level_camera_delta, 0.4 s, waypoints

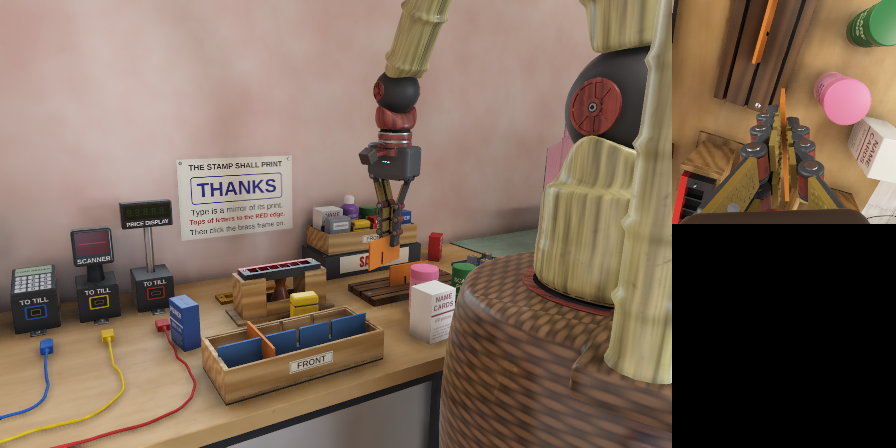R 110 236 926, 0 100 3, 77 2 -64, 3. Camera 1179, 0 22 98, 100 -1 0

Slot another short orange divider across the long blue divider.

R428501411503441500497
